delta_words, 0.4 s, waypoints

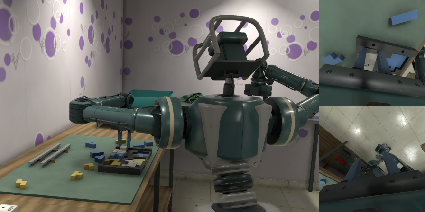R 450 278 1581, 0 100 -1, 77 0 -64, 57. L -144 447 1551, 0 100 0, 99 0 -14, 28. Base. Camera 499, 1 17 99, 100 -3 0

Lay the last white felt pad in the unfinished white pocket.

L down 8 close 4 B500500500
